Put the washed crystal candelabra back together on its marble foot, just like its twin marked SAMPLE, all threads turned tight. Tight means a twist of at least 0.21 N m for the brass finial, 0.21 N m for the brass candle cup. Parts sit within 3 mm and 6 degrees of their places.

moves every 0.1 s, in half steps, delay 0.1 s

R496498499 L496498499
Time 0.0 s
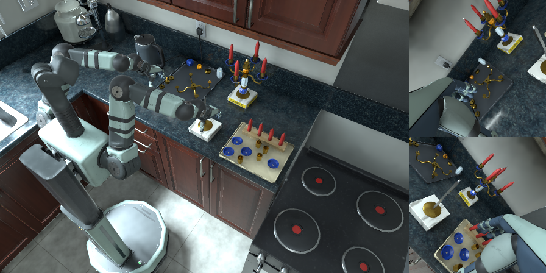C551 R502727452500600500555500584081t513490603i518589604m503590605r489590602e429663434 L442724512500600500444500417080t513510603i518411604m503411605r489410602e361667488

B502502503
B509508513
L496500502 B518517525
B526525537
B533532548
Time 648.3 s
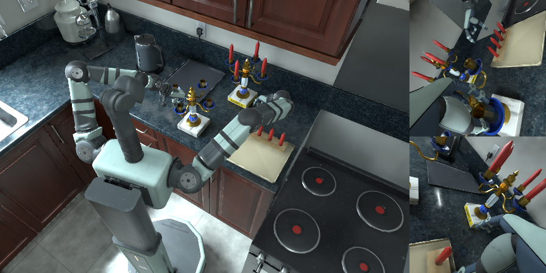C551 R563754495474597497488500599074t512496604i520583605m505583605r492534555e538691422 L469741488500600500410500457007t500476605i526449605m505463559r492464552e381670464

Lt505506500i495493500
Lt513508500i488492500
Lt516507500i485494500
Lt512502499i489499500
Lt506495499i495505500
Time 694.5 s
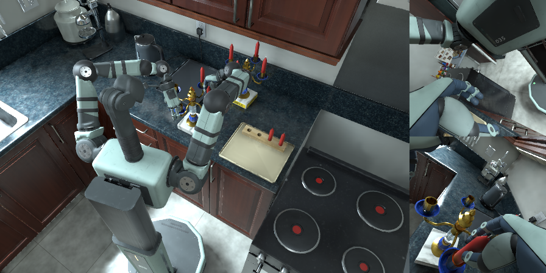C551 R502726497482598489441498581012t513525604i520548605m505551605r491536547e509668421 L462733470500600500454500589044t513489605i520432605m505433605r492466555e385673469

hold
hold
Rt500514496i498493498m500494498
hold
Rt500507498i499496499m500497499
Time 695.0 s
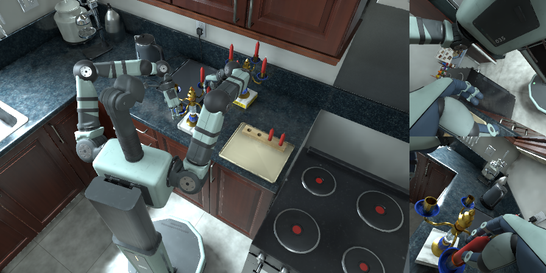C551 R502726497482598488441499581012t513525604i520549605m506551605r491536547e509668421 L462733470500600500454500589044t513489605i520432605m505433605r492466555e385673469

Rt501500500i500500499m500499500
Rt501499500m500500499
Ri500501500m500501500
Rt500499500i500501500
Ri500501500m500502500
Rt500495500i500505500m500506500
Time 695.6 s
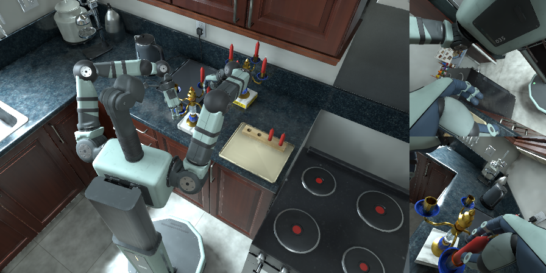C551 R502726497482598488441499581016t514523605i521551605m506552605r491536547e509668421 L462733470500600500454500589044t513489605i520432605m505433605r492466555e385673469

Rt500493500i500511500m500509500r500499504
Rt499491500i500513500m500510500
Ri499510500m500508500r501499504
Rt499497500r501499504
Rt500499500r500499504
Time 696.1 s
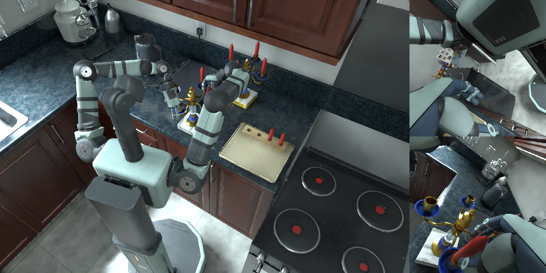C551 R502726497482598488441499581037t513514605i520564605m506564605r491535551e509668421 L462733470500600500454500589044t513489605i520432605m505433605r492466555e385673469

Rr500499504
hold
hold
hold
R499492498
R502482499
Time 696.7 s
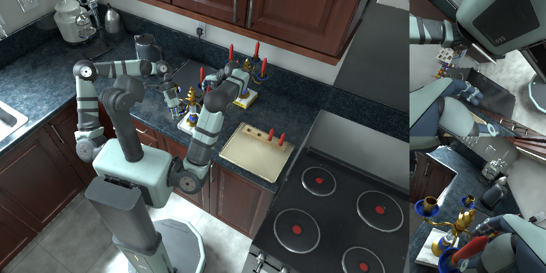C551 R502726497482598489441499581040t513513605i520565605m506566605r492534556e509668421 L462733470500600500454500589044t513489605i520432605m505433605r492466555e385673469

R504468500
R508452503
R509438504
R509430504
R520446499500504500500
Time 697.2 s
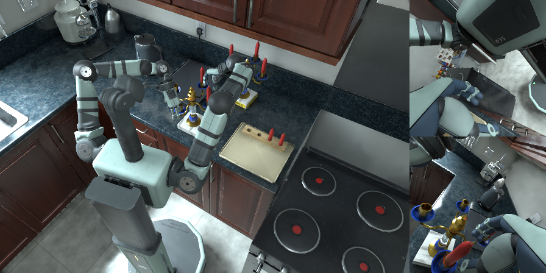C551 R504716498482598489441499581040t513513605i520565605m506566605r492534556e513669420 L462733470500600500454500589044t513489605i520432605m505433605r492466555e385673469

R541482488500514500500
R561518478500524500500
R573544472501530502500
R581556470499530503500
R584562471498532501500
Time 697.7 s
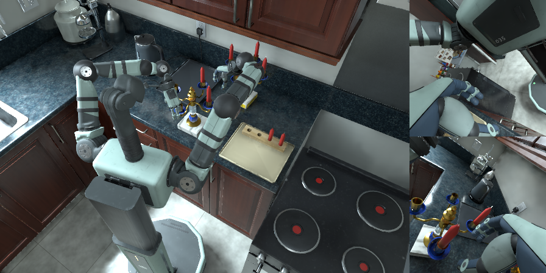C551 R516714496480598491454498589040t513513605i520565605m506566605r492534556e516668415 L462733470500600500454500589044t513489605i520432605m505433605r492466555e385673469

R583562473500532500500
R583562473500532500500
R582560472498532501500
R582560472498532501500
R582560472500532500500
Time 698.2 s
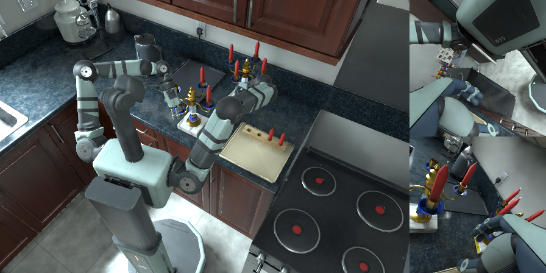C551 R539731489477597497481499598040t513513605i520565605m506566605r492534556e519669413 L462733470500600500454500589044t513489605i520432605m505433605r492466555e385673469

R582560472500532500500
R582560472498532501500
R582560472498532501500
R580560472500532500500
R580560472500532500500
